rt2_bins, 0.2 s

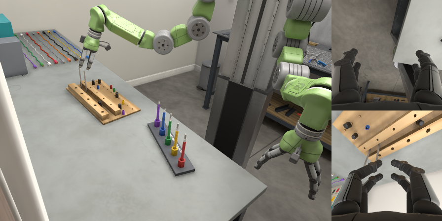R 437 -611 182, 29 -21 -93, 59 80 1, 19, tips 19 -17 147, 18 18 147, -18 17 146, -18 -18 147. L 452 375 177, 0 0 -100, 0 -100 0, 126, tips 18 74 147, 18 -74 147, -18 -74 147, -18 74 147. Base. Camera 1054 394 670, -67 -51 -54, -65 76 8

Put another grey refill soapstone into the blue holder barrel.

0 127 107 122 123 122 125 218 128 128 128 128 128 128 128 128 128 128 128 128 128 128 128 128 128 128 0 128 128 128 128 128 128 128 128 128 128 128 128 128 128 128
